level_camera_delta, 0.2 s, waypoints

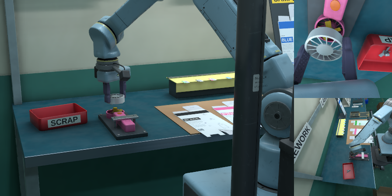R -119 359 1346, 0 100 1, -66 1 -75, 54. Camera 434, 0 26 97, 100 1 0

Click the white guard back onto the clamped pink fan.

R499509501500501500491
